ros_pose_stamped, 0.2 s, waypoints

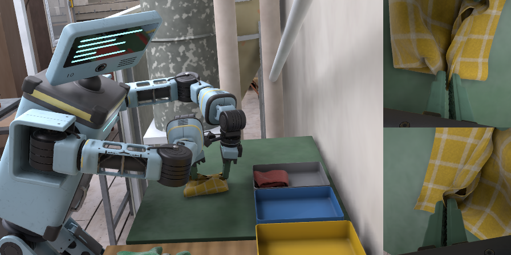R 400 142 42, 1 24 -97, 62 -77 -18, 3. L 513 142 40, -18 14 -97, -12 98 16, 7. Base. Camera 599 -1442 720, -11 95 -30, 99 9 -9
right_pose: {position: {x: 0.4003, y: 0.1418, z: 0.0418}, orientation: {x: -0.939, y: -0.322, z: -0.045, w: 0.114}}
right_gripper: {position: 0.0030}
left_pose: {position: {x: 0.5133, y: 0.1416, z: 0.0400}, orientation: {x: 0.065, y: -0.991, z: -0.076, w: 0.088}}
left_gripper: {position: 0.0066}
base: {forward: 0.0000, left: 0.0000, turn_left: 0.000}

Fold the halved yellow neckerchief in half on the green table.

right_pose: {position: {x: 0.3988, y: 0.1501, z: 0.0334}, orientation: {x: -0.936, y: -0.326, z: -0.045, w: 0.123}}
right_gripper: {position: 0.0017}
left_pose: {position: {x: 0.5121, y: 0.1492, z: 0.0322}, orientation: {x: 0.065, y: -0.991, z: -0.079, w: 0.087}}
left_gripper: {position: 0.0073}
base: {forward: -0.0001, left: -0.0006, turn_left: -0.001}
